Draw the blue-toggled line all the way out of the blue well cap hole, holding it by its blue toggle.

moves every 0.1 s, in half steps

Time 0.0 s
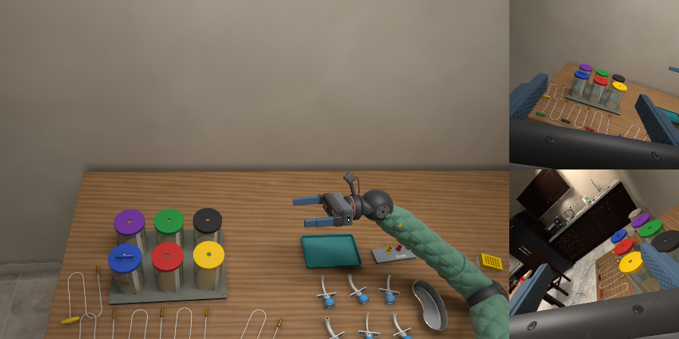C547 R551711408401507486490544590110e709770383 L469699261477507597597496523110e490790126

R501496496500500500460 L501498496
R492498494498498501460
R475500492494496500464
R454502492487494499500
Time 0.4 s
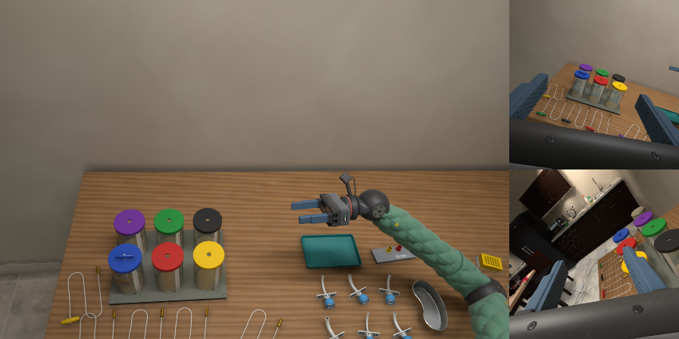C547 R548711408402507484489546588066e708769384 L470698260477507597597496523110e490790126

R437504488485492498500
R425506485485492498500e461448546
R422506486489494497500
R424508488492496494500
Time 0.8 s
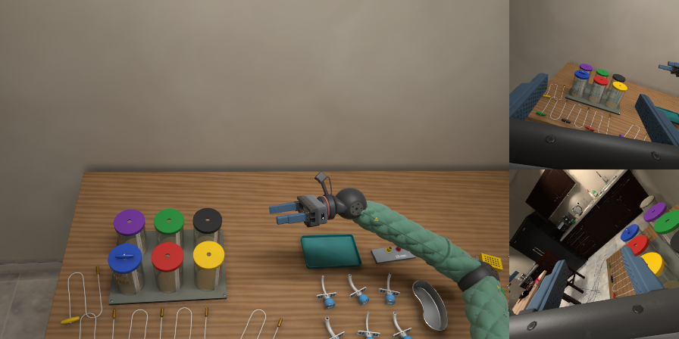C547 R532713406403507478485555582066e700760393 L469699261477507597597496523110e490790126

R426510487496496493500
R424510488500496492500e407524524
R422512486502496493500e380564510
R406518484508496490500e363570507
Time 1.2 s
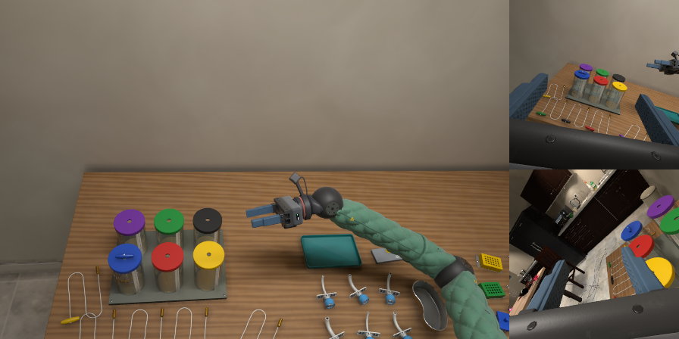C547 R516717404404512475486556582066e684763397 L469699261477507597597496523110e490790126

R396520483513496486500e363536513
R389522483519498485500
R392524484524498483500 L503496495
R394528486528498482500 L503496497
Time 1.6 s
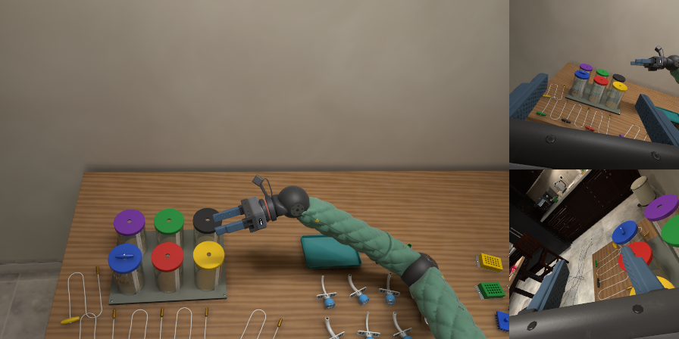C547 R493722401407526475490545589066e659766400 L469699261477507597597496523110e490790126

R395530487530498481500
R393536488533498483500
R395538489535498482500
R397540489535498482500 L501498496
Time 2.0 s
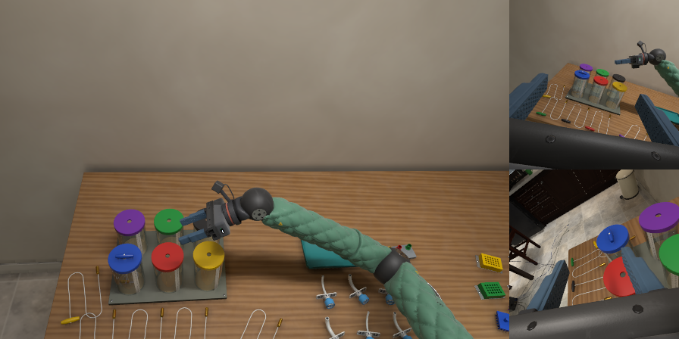C547 R471730399412543481492525596066e635763401 L469699261477507597597496523110e490790126

R399542488533498483500
R400550490530496481500
R407552492528496482500
R419550491523496485500
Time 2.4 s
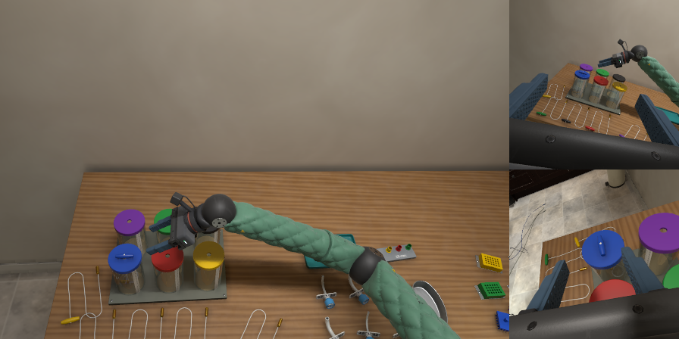C547 R450741397418556489491506599066e614759398 L469699260477507597597496523110e490790126

R434546493518498489500
R453536496511500493500
R470526496
R487514497502500499500
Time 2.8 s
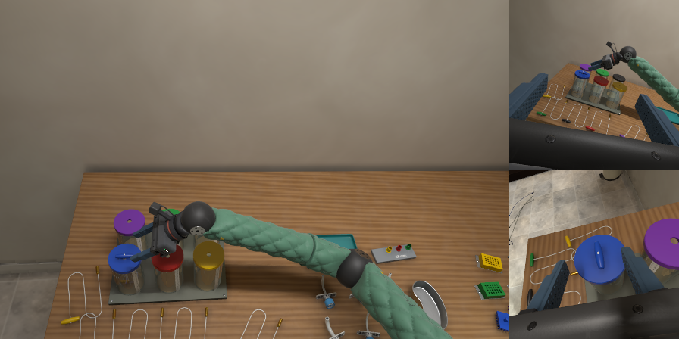C547 R441748396421561492490500600066e604758395 L469699260477507597597496523110e490789126

hold
hold
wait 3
R504494501
hold
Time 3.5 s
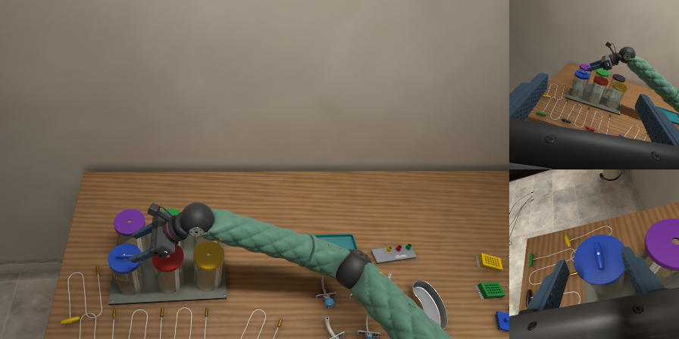C547 R441748396421561492490500600066e603758395 L469699260477507597597496523110e490789126

hold
hold
R494504500500500500492
R484514500501498502485
R473524499
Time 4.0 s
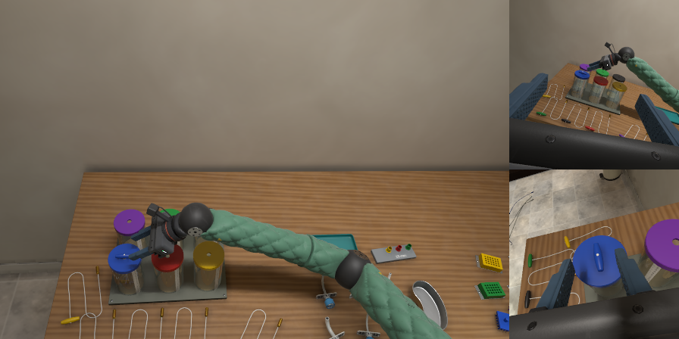C547 R439750396421560492490500599051e602759394 L469699260477507597597496523110e490789126

R471530500500498500493
R473530501
R481526499500500500493
R487522499
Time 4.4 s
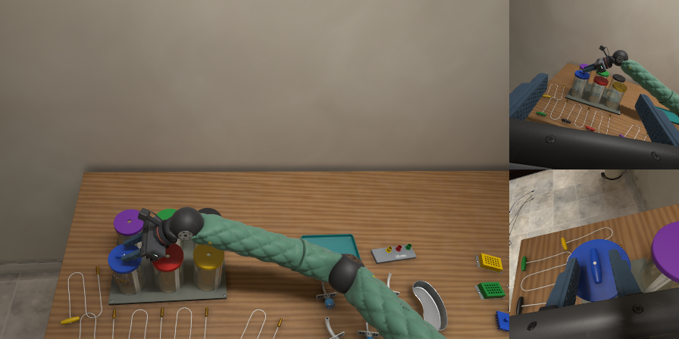C547 R433756396421560491489500599037e598761391 L469699260477507597597496523110e490789126

R494516500501500502493
R498508501
R499504498
hold
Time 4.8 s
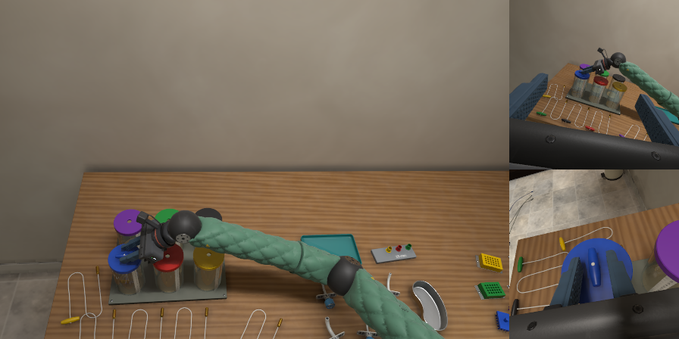C547 R432759396420560491489500599030e597762391 L469699260477507597597496523110e490789126

hold
R502496499500500500469
hold
hold
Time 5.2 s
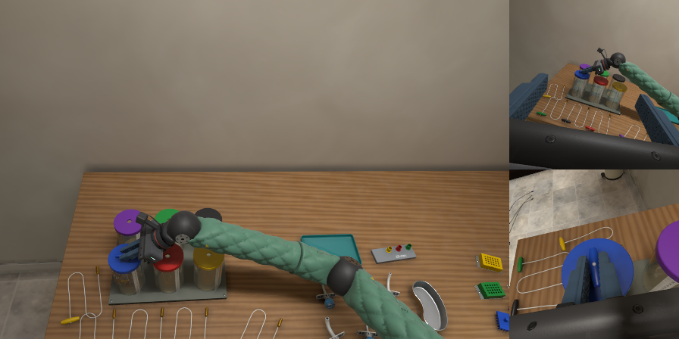C547 R432759396420560491489500599013e597762390 L469699260477507597597496523110e490789126

hold
R504494499
R504482499
R502464501
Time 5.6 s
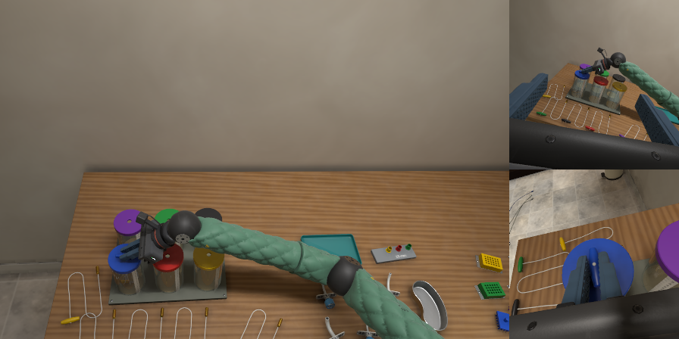C547 R432758396420560491489500599013e597761391 L469699260477507597597496523110e490789126

R502442501
R502422499499500502500
R504402499
R504390499
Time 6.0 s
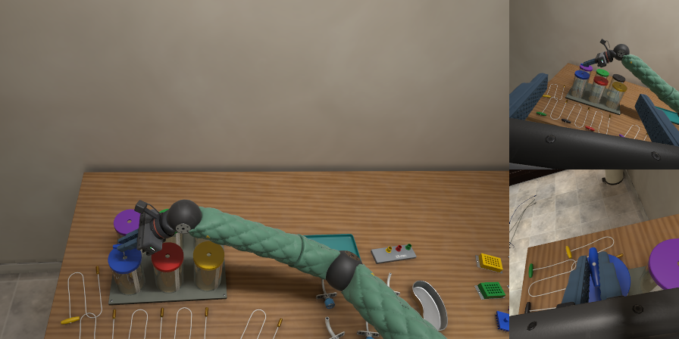C547 R432744396420559491489500599013e595755392 L469699260477507597597496523110e490789126

R504378499501500502500
R502380499e464452497
R502378499499500504500e462452496
R502380499e462446496
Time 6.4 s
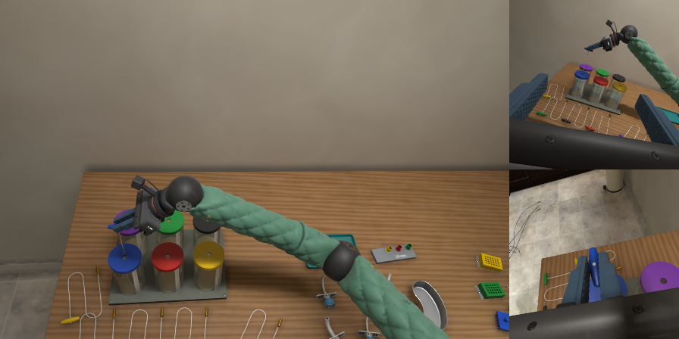C547 R432720396419558491489500599013e590745393 L469699260477507597597496523110e490789126

R504380499e464442496
R504376499501500502500e461440492
R504380499501500504500 L504496499
R504380499
